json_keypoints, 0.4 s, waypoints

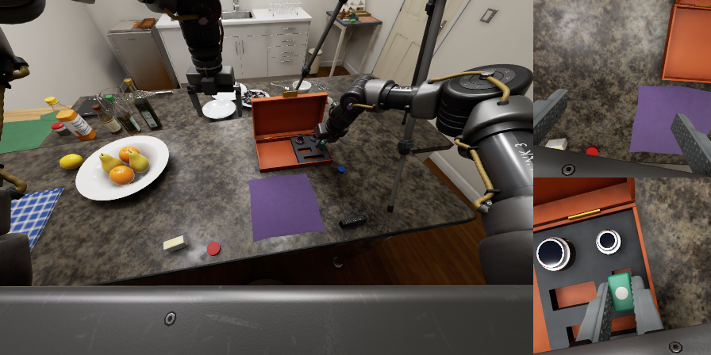R 706 -243 65, 37 6 -93, 16 -99 0, 21. L 599 140 282, 0 0 -100, 0 -100 0, 110. Base. Head 0 54. Camera 123 0 602, 59 0 -81, 0 -100 0
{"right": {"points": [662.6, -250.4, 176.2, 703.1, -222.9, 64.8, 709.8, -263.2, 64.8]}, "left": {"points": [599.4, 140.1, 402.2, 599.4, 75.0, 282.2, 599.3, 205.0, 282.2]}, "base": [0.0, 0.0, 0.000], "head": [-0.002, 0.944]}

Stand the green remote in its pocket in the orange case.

{"right": {"points": [666.0, -249.6, 164.0, 708.3, -232.5, 52.6, 711.6, -252.2, 52.5]}, "left": {"points": [599.8, 140.2, 401.9, 599.8, 75.2, 282.0, 599.6, 205.2, 281.9]}}
